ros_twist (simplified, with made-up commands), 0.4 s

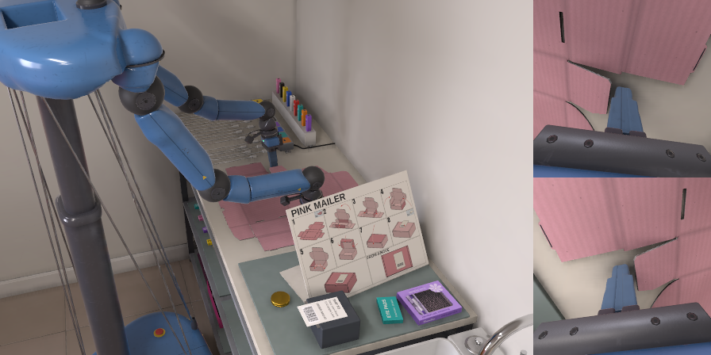R 580 -213 20, 9 20 -98, 14 97 21, 0. L 639 186 20, 3 -22 -98, 15 97 -21, 0. Base. Camera -219 -1601 1238, 35 76 -54, 90 -43 -2

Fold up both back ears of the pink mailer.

right_twist: {linear: {x: 0.005, y: 0.047, z: 0.038}, angular: {x: 0.35, y: -0.13, z: -0.03}}
right_gripper: {position: 0.000}
left_twist: {linear: {x: -0.008, y: -0.046, z: 0.040}, angular: {x: -0.36, y: -0.02, z: 0.02}}
left_gripper: {position: 0.000}
cmd_vel: {linear: {x: 0.000, y: 0.000}, angular: {z: 0.000}}
